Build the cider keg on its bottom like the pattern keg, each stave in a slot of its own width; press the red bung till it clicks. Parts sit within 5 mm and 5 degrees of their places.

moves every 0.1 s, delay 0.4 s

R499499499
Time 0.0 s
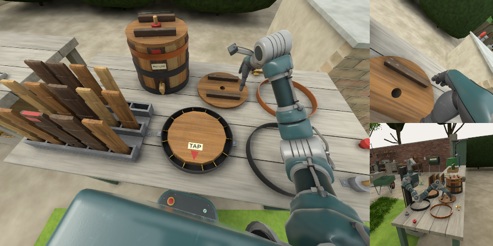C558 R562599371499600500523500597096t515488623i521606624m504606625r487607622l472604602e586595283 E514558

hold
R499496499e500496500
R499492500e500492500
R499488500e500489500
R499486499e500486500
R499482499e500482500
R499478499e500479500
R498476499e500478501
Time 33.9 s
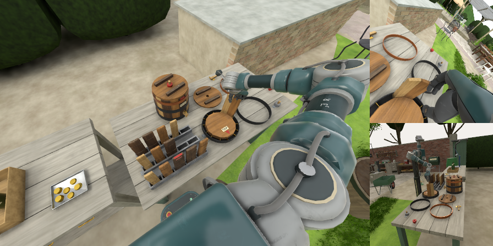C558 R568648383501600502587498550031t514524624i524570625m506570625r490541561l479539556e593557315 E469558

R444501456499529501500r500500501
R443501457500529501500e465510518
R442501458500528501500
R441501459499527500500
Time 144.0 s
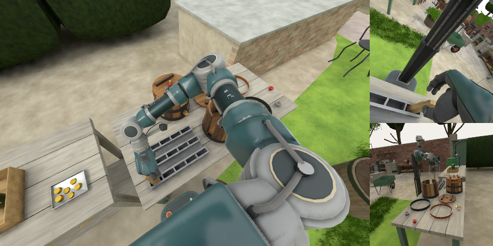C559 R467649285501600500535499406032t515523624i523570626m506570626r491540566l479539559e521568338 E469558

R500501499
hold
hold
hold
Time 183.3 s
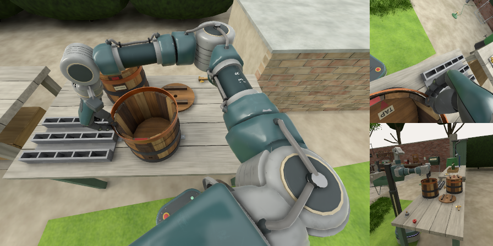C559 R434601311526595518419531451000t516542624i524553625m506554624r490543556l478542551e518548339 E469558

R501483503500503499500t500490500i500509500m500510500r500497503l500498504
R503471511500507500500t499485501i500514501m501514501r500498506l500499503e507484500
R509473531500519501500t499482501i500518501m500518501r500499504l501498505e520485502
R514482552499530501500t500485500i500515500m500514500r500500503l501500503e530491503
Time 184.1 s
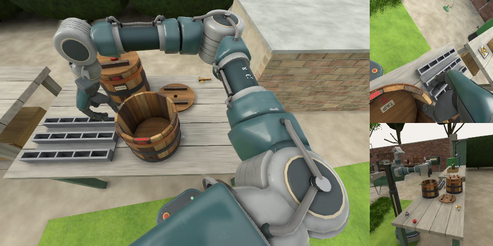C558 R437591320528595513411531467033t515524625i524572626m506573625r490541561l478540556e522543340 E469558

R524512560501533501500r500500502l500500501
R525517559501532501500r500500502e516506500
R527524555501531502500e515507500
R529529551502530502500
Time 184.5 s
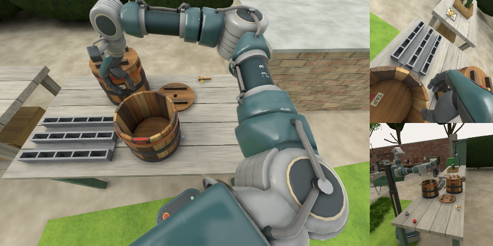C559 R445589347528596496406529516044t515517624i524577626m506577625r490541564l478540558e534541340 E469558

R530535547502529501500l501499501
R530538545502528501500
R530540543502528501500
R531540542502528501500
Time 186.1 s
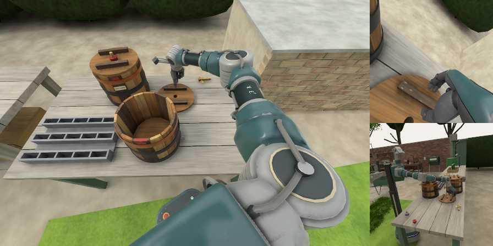C559 R484643413500598478498522598045t515517624i524577626m506577625r490541566l479539560e539565339 E469558

R499498497
hold
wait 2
R498504497t500505501i500494500m500495500
R497509496500500501500
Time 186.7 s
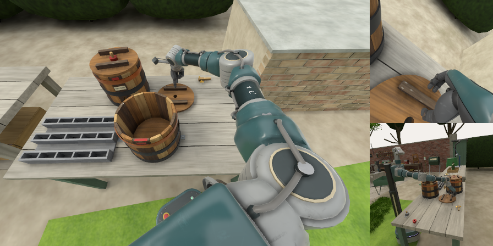C559 R484642412500598478497522598045t515517624i524577626m506577625r490541566l479539560e539565339 E469558

R497514496i500494500m500495500
R498515497t499505500i500494500m500495500
R499514497t499506500i500494500m500495500
R500510498i500494500m500495500
R500504498t500506500i500499500m500495500
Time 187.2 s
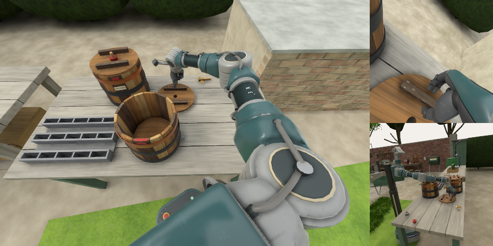C559 R483645412500598478497522598036t516521625i524572626m506572625r490541566l479539560e539566339 E469558

Rt500506499m500495500
Rt500506500m500500499
Rt500505499m500500499
Rt501505498i499494498m500495498
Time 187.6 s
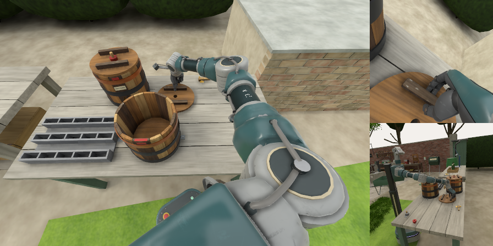C559 R483650411499598478497522598026t515526625i524567626m506567625r490541566l479539560e537570338 E469558

R500500498t502517493i499488496m500488496r500500498l500501498
Rt503528488i498482494m499482493r500500497l501500497
Rt504532486i498482494m499483493l501500497
Rr500500497l501500497
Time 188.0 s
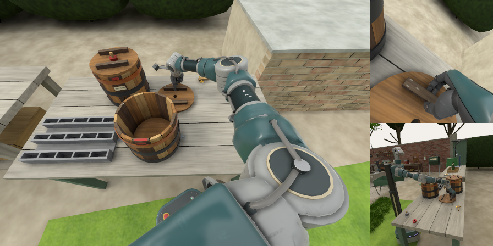C559 R483650411499598478497521598021t515532625i524567626m506567625r490541566l479539560e537570338 E469558

R500497498i497484495r500500497
R500489498499500500500t504533485l500500498
R500479499497500500500r500500497l500500498
R500467500496500499500e497484503
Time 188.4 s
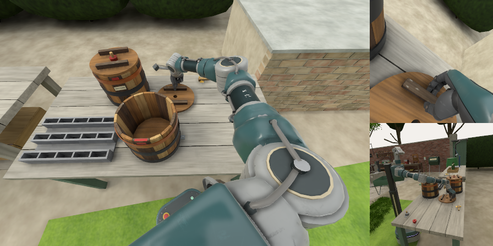C559 R483651411499598479497521598017t515532624i524564625m506564625r490541563l479539557e537570338 E469558

R500460500495499499500r500501497l500501498e495481504
R499450499496497499500
R498446497498495500500
R498444496499493500500r499501498l500501499
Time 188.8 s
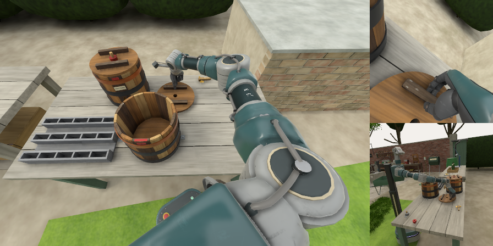C559 R483646411500597476497524597018t515531624i523564625m506564625r490540560l479539554e538568338 E469558

R499445496499491500500
R497445495498491500500e501478501
R497445494498491499500m499485494r500501499l500501499e498477500
R496445491499492499500e498477500
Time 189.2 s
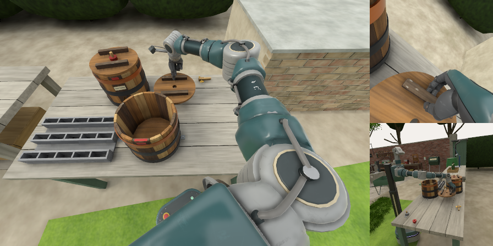C559 R483627411502596474493526596018t515531624i523564625m506564625r491541558l479540552e540559339 E469558

R495447487499493500500e502479498
R493452478e506481497
R490459468498498500500e507483497
R486471458498501499500e509487496
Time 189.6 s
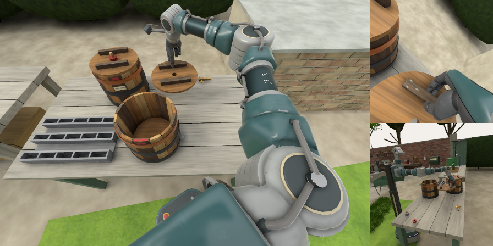C559 R482608410505596474482527595018t515531624i523564625m506564625r490542556l478541551e543550339 E469558

R484481453499503500500
R483490450499505500500
R483494449498506500500
R483497449498506499500
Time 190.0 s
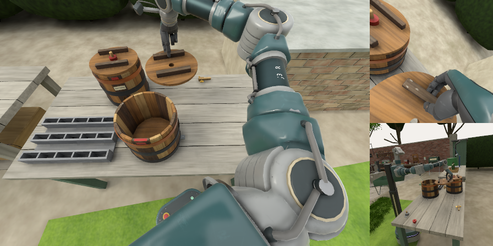C559 R479587400507596474475527593018t515531624i523564625m505564625r490543556l478542551e547541338 E469558

R483499449498506500500e497496500
R483500448498506500500e495494500
R483500449498506500500t503534484m500486494e492495501
R484500451498506500500e487497502
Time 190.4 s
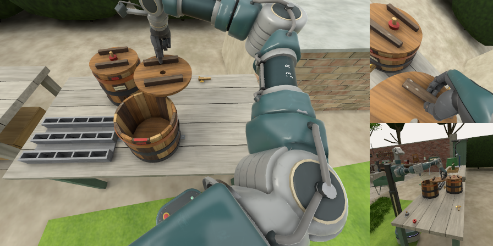C559 R472583379505596474482526595018t515531624i523564625m505564625r490543556l478542551e552538337 E469558

R485500454499506500500e486497502
R487500460499505500500e486495501
R490501467498503500500
R493506478498502499500
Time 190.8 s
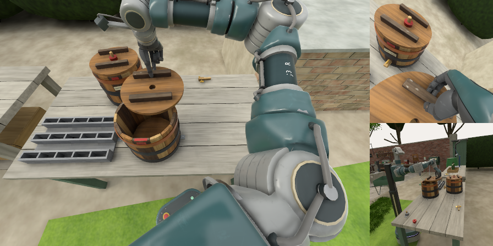C559 R465584359502596474490526596018t515531624i523564625m505564625r490543556l478542551e551536337 E469558

R496509488
R498507495
R500501497498500500500
R500498498
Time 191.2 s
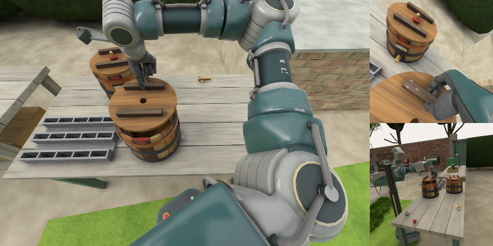C559 R461585344501596474496526596018t514531624i523564625m505564625r490543556l478542551e546534338 E469558

R500498498498500500500
R499499499498500500500
R499503499497500501500
R499507498496500501500
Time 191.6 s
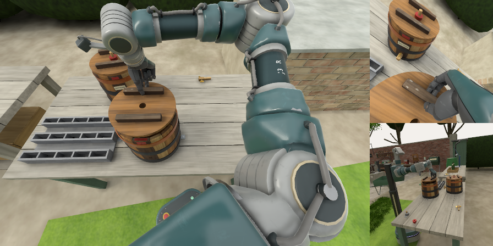C559 R460588342501596473497527596018t514531624i523564625m505564625r490543556l478542551e544535338 E469558

R500508498
R500507498
R500508498498500500500
R500508498
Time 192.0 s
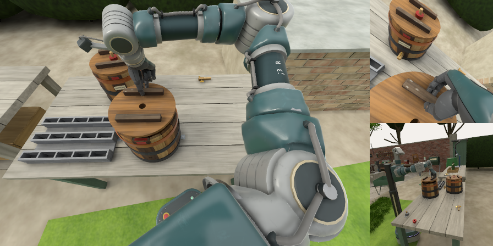C559 R460589342500596472497528596018t514531624i523564625m505564625r490543556l478542551e544536338 E469558

R500508499
R499507499
hold
Rt502534484i499486495m500487495
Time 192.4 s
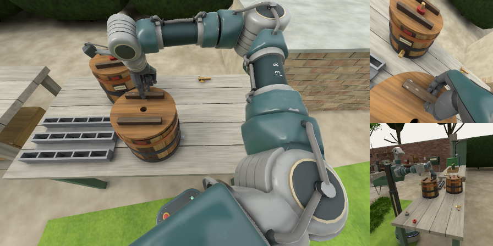C559 R460594341500595469497531595018t514531624i523564625m505564625r490543556l478542551e544538339 E469558

hold
hold
R500501498500499500500t501518494i499493498m500493498
R500500498t501500500i499500500m499500500
Rt500499500i500501500m500501500
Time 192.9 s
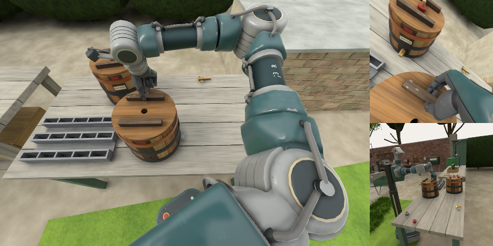C559 R460596342500595469497531595018t514531624i523563625m506564625r490543556l478542551e544540339 E469558

R500499498t500499500i500502500m500502500
R500498498t500499499i500503500m500502500
R500495499t500498499i500503500m500503500
R503482500500499500500t500490499i500509500m500509500r500500503l500499503
R511470501501496500500t500486500i500513500m501514500r500499504e513487496
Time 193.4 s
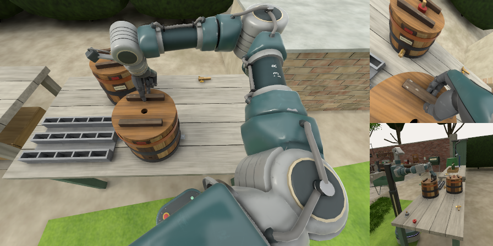C559 R460596342500595470496530595021t514529625i523564625m505565625r490543556l478542551e544540339 E469558

R530469503502489500500t501486500i501514500m501515500r500498507l501498506e536488491
R549475506503481500500i501508500m501508500l500499503
R561484508503477500500r500500504l500500503
R563490509503475501500r500500502l500500502
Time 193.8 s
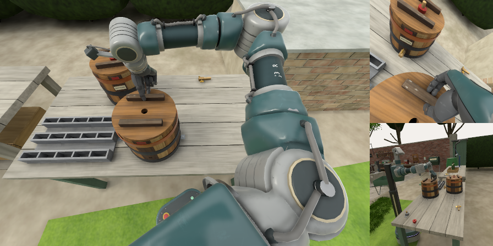C559 R460593342500595469496531595028t514526624i523569625m505569625r490542556l478542551e545539339 E469558

R562501508504475501500r500500502
R562509506504475501500
R562516503503475501500r500500502l501500501
R561520502503476501500
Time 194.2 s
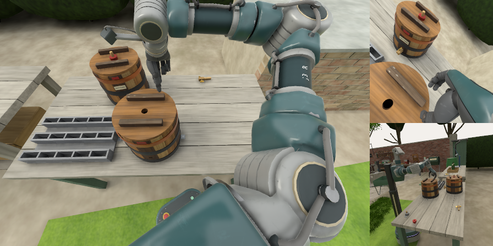C559 R478583345506596474473527593055t515512624i524582625m506582625r490541563l478540556e565537333 E469558

R560525501503477502500
R560527499503478502500l500499501
R560527498502479502500
R559527497502480502500e524514448
